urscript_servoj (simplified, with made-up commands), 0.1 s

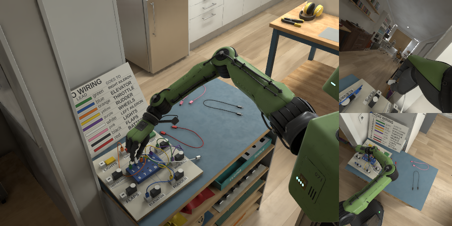R joints -29 93 90 29 77, 497 -428 1059, 38 24 -89, 75 48 45, 1, tips 15 36 124, 16 59 125, 6 45 62, -10 43 55. Torso joints 780. Base. Camera 595 352 1941, -22 -72 -66, -94 33 -4
servoj([-0.5051, 1.6203, 1.5741, 0.4988, 1.3515])
rq_move(252)
set_thumb([0.015, 0.036, 0.124])
set_index([0.016, 0.059, 0.125])
set_middle([0.006, 0.045, 0.062])
set_ring([-0.010, 0.043, 0.055])
set_torso([0.780])
set_base([0.000, 0.000, 0.0000])

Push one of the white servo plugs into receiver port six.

servoj([-0.5016, 1.6251, 1.6906, 0.2310, 1.2755])
rq_move(254)
set_thumb([0.017, 0.053, 0.119])
set_index([0.019, 0.043, 0.120])
set_ring([-0.010, 0.043, 0.056])
set_base([0.000, 0.000, -0.0001])
